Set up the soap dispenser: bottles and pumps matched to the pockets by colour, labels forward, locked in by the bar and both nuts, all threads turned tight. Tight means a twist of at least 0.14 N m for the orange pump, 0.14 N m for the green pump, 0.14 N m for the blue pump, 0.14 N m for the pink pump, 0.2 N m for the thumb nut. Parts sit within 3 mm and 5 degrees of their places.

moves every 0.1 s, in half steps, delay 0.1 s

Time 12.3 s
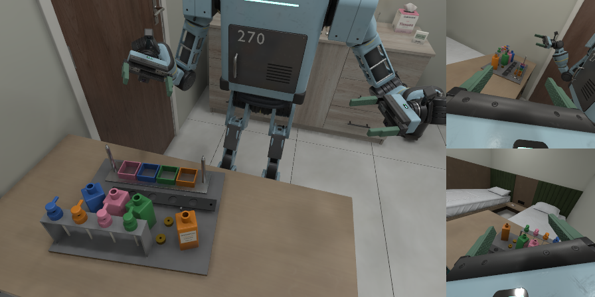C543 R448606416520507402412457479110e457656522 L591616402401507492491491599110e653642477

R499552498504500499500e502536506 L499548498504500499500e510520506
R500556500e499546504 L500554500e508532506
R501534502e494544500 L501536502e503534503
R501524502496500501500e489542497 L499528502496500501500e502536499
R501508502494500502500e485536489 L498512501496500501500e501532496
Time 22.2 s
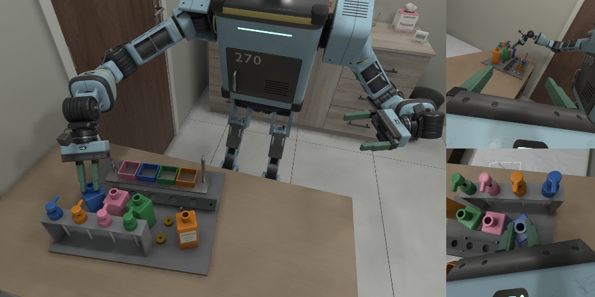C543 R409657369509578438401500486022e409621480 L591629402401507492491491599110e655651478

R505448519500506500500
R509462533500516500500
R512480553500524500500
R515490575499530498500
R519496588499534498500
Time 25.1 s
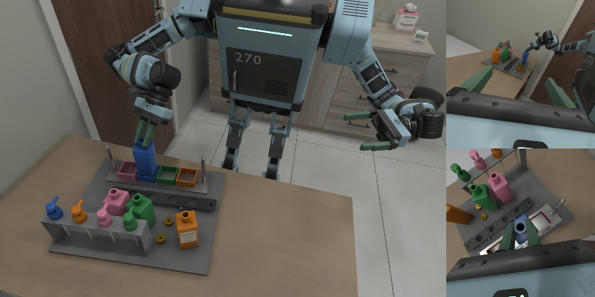C543 R437650407464577447417500556022e407626493 L591629402401507492491491599110e655651478

R501512502
R501510502
R502510499
R502512499
R500512500
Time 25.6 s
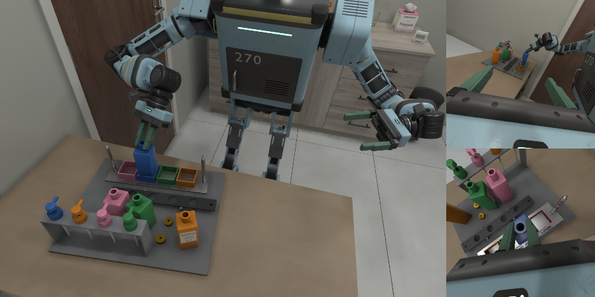C543 R437653407464577447417500556022e407627494 L591629402401507492491491599110e655651478

R500510500
R500510500
R500510500
R500512500
hold
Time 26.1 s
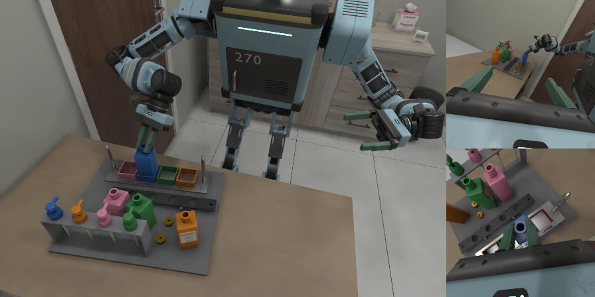C543 R437656407464577447417500556022e407628494 L591629402401507492491491599110e655651478

R500500500
hold
hold
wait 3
R500500500500500500516
hold
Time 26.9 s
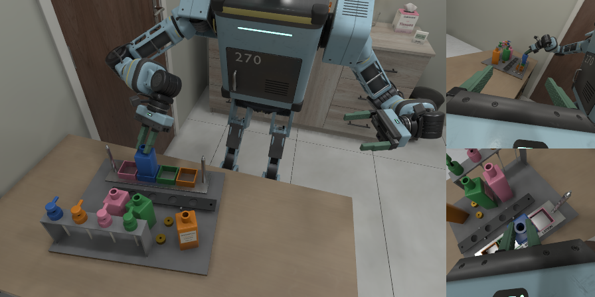C543 R437657407464577447417500556022e408628495 L591629402401507492491491599110e655651478

hold
hold
R500498500
R500490500
R500478500500500500508
R499472496500498500500
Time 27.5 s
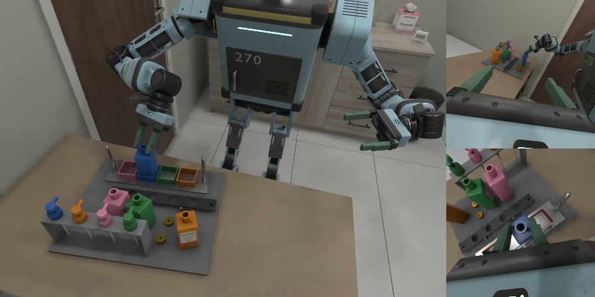C543 R437655407464577447417500556038e407628494 L591629402401507492491491599110e655651478

R497472490500492500500
R495480481500482500500
R491486471500474500500
R488492460500468500500
R485494450500466500500
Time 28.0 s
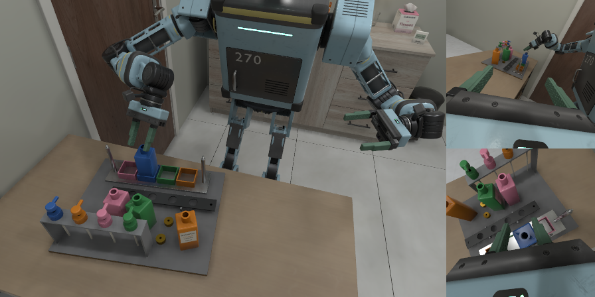C543 R435649402473577442409499542046e406624494 L591629402401507492491491599110e655651478

R485496450500464500500
R486498454500464500500
R487498456499464498500
R487498458499466498500
R487500458500466500500
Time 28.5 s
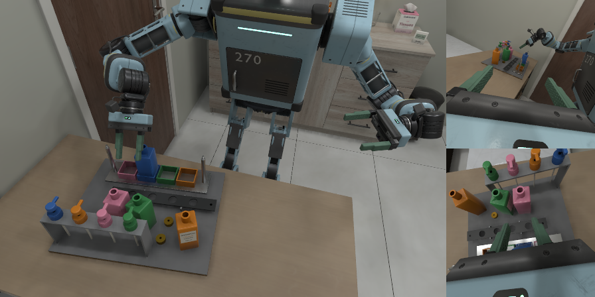C543 R431649389494578437400500509046e404620493 L591629402401507492491491599110e655651478

R487500458498464501500
R487498458498464501500
R487498458500464500500
R487498458500464500500
R485500458498466501500
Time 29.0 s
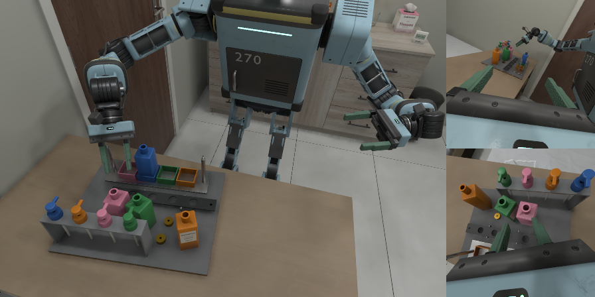C543 R428648377516577439403501476046e406619487 L591629402401507492491491599110e655651478

R486498462499468502500
R490498468501470502500
R492498475500478500500
R494500485498486501500
hold
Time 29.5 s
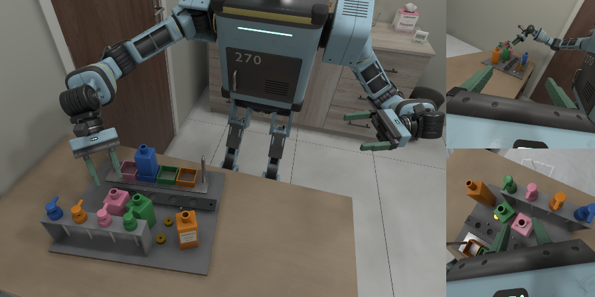C543 R425648369531577445413500451046e410617476 L591629402401507492491491599110e655651478

R499498498
hold
hold
hold
R503510497
R507522494
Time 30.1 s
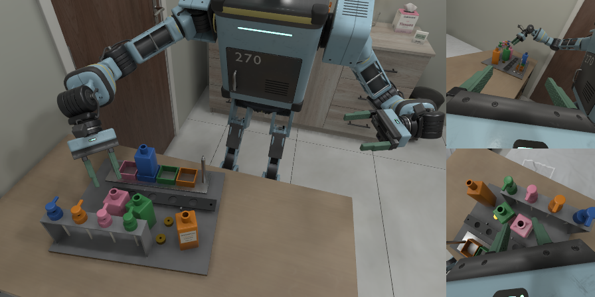C543 R424648368532577445413500450046e411617475 L591629402401507492491491599110e655651478

R510536491502502499500
R510542489
R508538490
R506526492
R503514495
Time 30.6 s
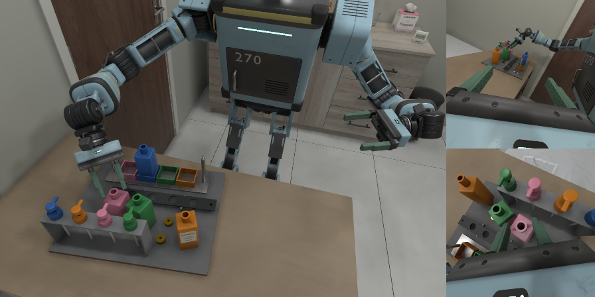C543 R427657366531577445413500451046e414621473 L591629402401507492491491599110e655651478

hold
hold
R500498500500500500467
hold
hold
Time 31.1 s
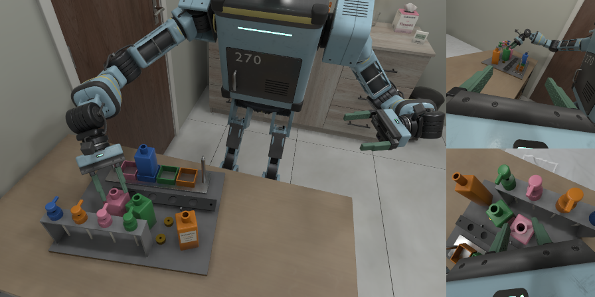C543 R427659365531577445413500451043e414621472 L591629402401507492491491599110e655651478

hold
hold
hold
hold
R500488500
R500474500
